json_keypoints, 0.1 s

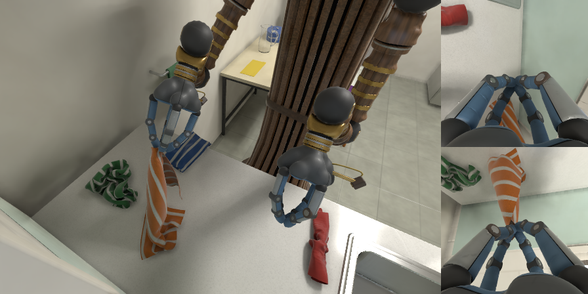R 708 -120 1255, 66 8 -74, 50 68 53, 0, tips 0 -7 178, 14 -1 180, 0 13 180, -13 -2 181. L 657 233 1186, 66 9 -74, 42 77 47, 8, tips 0 15 177, 9 1 176, -1 -13 176, -10 1 176. Camera 936 250 1701, -53 -40 -75, -61 79 0
{"right": {"points": [628.0, -130.5, 1344.5, 702.7, -127.3, 1250.1, 712.9, -113.4, 1260.8], "thumb": [0.0, -6.6, 177.8], "index": [14.2, -1.0, 179.7], "middle": [0.4, 13.3, 179.5], "ring": [-13.3, -1.9, 180.6]}, "left": {"points": [577.3, 221.4, 1274.7, 662.7, 243.3, 1192.1, 650.9, 221.8, 1178.9], "thumb": [0.0, 14.9, 176.6], "index": [8.8, 0.8, 175.6], "middle": [-1.0, -12.6, 176.2], "ring": [-10.1, 1.1, 175.6]}}

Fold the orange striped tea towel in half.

{"right": {"points": [628.1, -130.3, 1345.0, 702.6, -127.0, 1250.5, 712.7, -113.3, 1261.1], "thumb": [0.0, 6.8, 169.5], "index": [-10.8, -0.4, 164.3], "middle": [0.3, -10.8, 163.6], "ring": [13.3, 0.4, 163.8]}, "left": {"points": [577.8, 221.7, 1257.6, 661.6, 240.6, 1173.2, 653.2, 225.1, 1163.7], "thumb": [0.0, 6.4, 171.7], "index": [-3.6, 1.9, 167.7], "middle": [-0.9, 1.8, 167.8], "ring": [3.8, 0.1, 167.6]}}
